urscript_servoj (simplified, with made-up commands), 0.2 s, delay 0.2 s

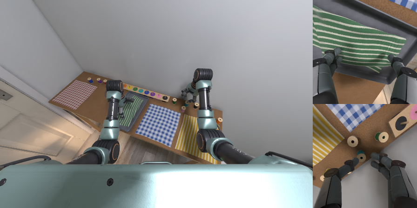R joints 27 0 89 5 -109 -33, 569 -219 101, 12 8 -99, 81 56 14, 28, tips 0 -23 146, 12 22 147, -12 22 147. L joints 19 -3 92 -3 -111 -7, 510 219 51, -1 0 -100, -99 13 1, 111, tips 0 64 146, 12 -63 147, -12 -63 147. Torso joints 725. Base. Head 0 56. Camera 125 -1 694, 56 0 -83, 0 -100 0
right: servoj([0.4720, -0.0007, 1.5573, 0.0851, -1.9094, -0.5718])
right: rq_move(199)
right: set_thumb([0.000, -0.023, 0.146])
right: set_index([0.012, 0.022, 0.147])
right: set_middle([-0.012, 0.022, 0.147])
left: servoj([0.3330, -0.0541, 1.6045, -0.0553, -1.9397, -0.1299])
left: rq_move(31)
left: set_thumb([0.000, 0.064, 0.146])
left: set_index([0.012, -0.063, 0.147])
left: set_middle([-0.012, -0.063, 0.147])
set_torso([0.725])
set_base([0.000, 0.000, 0.0000])
set_head([-0.0013, 0.9786])

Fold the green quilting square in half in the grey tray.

left: servoj([0.3229, -0.0244, 1.5802, -0.0232, -1.8906, -0.2000])
set_base([0.000, 0.000, -0.0004])
